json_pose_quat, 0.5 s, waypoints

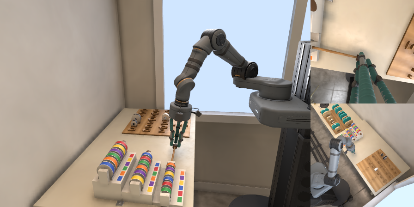R 522 163 38, 13 0 -99, 86 -51 11, 25. Base. Camera 434 1081 556, 19 -93 -32, -98 -19 -3
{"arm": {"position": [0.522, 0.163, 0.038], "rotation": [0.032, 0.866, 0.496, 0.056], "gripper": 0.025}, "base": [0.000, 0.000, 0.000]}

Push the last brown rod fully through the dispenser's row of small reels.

{"arm": {"position": [0.523, 0.245, 0.040], "rotation": [0.029, 0.864, 0.499, 0.061], "gripper": 0.017}}
